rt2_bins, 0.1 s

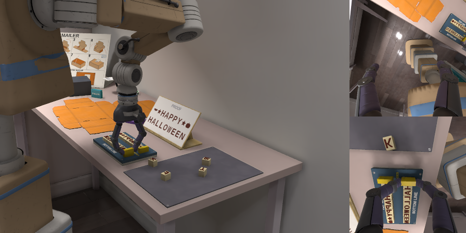R 296 -216 35, -1 0 -100, -87 49 1, 25, tips 0 -20 145, 0 22 146. L 281 203 368, 0 0 -100, 0 -100 0, 126, tips 0 75 146, 0 -74 147. Base. Camera -636 -821 515, 85 41 -32, 44 -90 1

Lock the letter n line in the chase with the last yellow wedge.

0 128 128 126 128 128 128 233 128 128 128 128 128 128 128 128 128 128 128 128 0 128 128 128 128 128 128 128 128 128
